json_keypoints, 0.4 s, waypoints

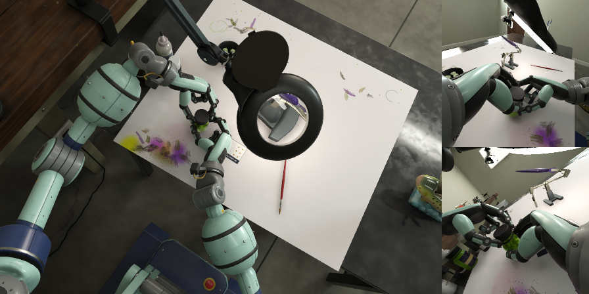R 613 185 33, 36 85 -38, 92 -39 0, 35, tips 16 20 124, 23 70 125, 8 69 125, -10 43 56. L 615 192 69, -38 -48 -79, -79 61 1, 28, tips 15 -25 124, 24 -68 125, 6 -68 125, -10 -41 62. Camera 311 -13 973, 28 12 -95, 55 -83 5
{"right": {"points": [569.9, 82.8, 77.8, 588.0, 195.8, 32.5, 638.3, 174.6, 32.6], "thumb": [16.4, 20.1, 124.2], "index": [23.0, 70.1, 125.3], "middle": [7.7, 69.4, 125.2], "ring": [-10.2, 42.7, 56.2]}, "left": {"points": [660.8, 249.7, 164.1, 595.9, 207.0, 69.5, 634.1, 177.2, 69.1], "thumb": [15.0, -24.5, 124.0], "index": [23.8, -68.4, 125.0], "middle": [5.6, -67.7, 124.8], "ring": [-9.7, -40.6, 62.2]}}

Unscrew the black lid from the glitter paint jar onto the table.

{"right": {"points": [568.8, 83.6, 78.0, 593.7, 193.7, 32.7, 630.3, 178.3, 32.8], "thumb": [19.9, 63.0, 107.0], "index": [20.9, 47.4, 118.1], "middle": [6.0, 48.1, 116.2], "ring": [-10.2, 42.2, 56.3]}, "left": {"points": [625.7, 267.0, 165.1, 596.8, 197.0, 70.5, 629.9, 191.3, 70.5], "thumb": [20.0, -65.4, 105.4], "index": [21.3, -47.3, 118.0], "middle": [5.5, -47.5, 116.2], "ring": [-9.7, -41.1, 57.9]}}
